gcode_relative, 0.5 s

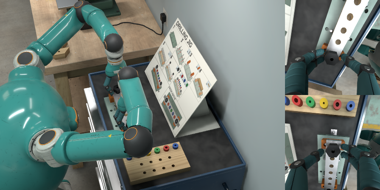R 367 -131 85, 1 1 -100, -100 -5 -1, 42, tips 0 -30 145, 12 29 146, -12 29 147. L 384 71 83, 1 -1 -100, -97 -26 -1, 42, tips 0 30 146, 12 -29 146, -12 -29 147. Base. Camera 9 -1226 1313, 25 68 -69, 93 -36 -2

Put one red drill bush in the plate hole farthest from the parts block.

T1 G91 G1 X10.6 Y-20.1 Z28.4 A-0.2 B0.6 C-13.5 S32.9
T1 M100 (thumb) 0.0 4.2 0.1
T1 M100 (index) 0.0 -4.1 0.1
T1 M100 (middle) 0.0 -4.3 -0.1
T2 G91 G1 X5.4 Y30.3 Z36.2 A0.5 B0.0 C-1.5 S42.2
